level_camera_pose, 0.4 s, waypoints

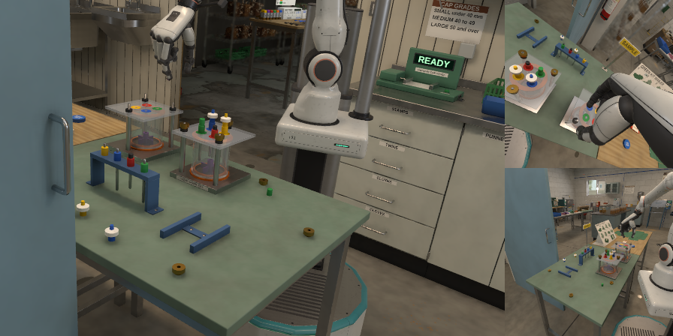R -200 335 1589, 11 98 14, -63 18 -76, 34, tips 21 27 177, 22 103 178, 9 61 105, -14 57 94, -30 55 85. Base. Camera 611, 4 37 93, 99 -11 0
R450584647511598514437518424034t500500500i500500500m500500500r500500500l500500500 B500500500

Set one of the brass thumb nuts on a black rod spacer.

R470586635511596526424525441023t500508500i500493500m499500500 B501500500
